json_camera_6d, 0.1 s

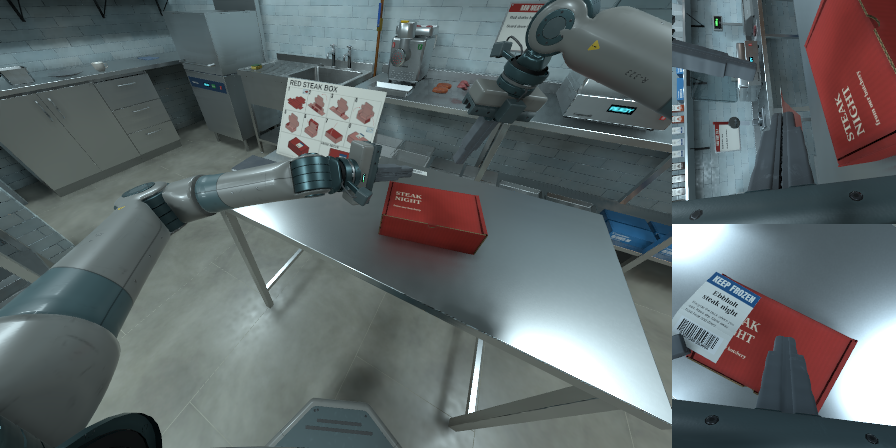R 307 -165 554, -12 53 84, 99 7 10, 0. L 173 -130 556, 85 -15 51, -14 86 50, 0. Base. Head 4 45. Camera 487, 0 -71 -71
{"right": {"position": [0.307, -0.165, 0.554], "rotation": [0.008, -0.846, 0.533, 0.992, 0.072, 0.100], "gripper": 0.000}, "left": {"position": [0.173, -0.130, 0.556], "rotation": [0.509, 0.492, -0.706, -0.140, 0.857, 0.496], "gripper": 0.000}, "base": [0.000, 0.000, 0.000], "head": [0.075, 0.781]}

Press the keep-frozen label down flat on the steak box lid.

{"right": {"position": [0.301, -0.154, 0.581], "rotation": [0.207, -0.836, 0.509, 0.969, 0.248, 0.012], "gripper": 0.000}, "left": {"position": [0.235, -0.103, 0.543], "rotation": [0.539, 0.490, -0.685, -0.089, 0.842, 0.533], "gripper": 0.000}, "base": [0.000, 0.000, 0.000], "head": [0.075, 0.781]}
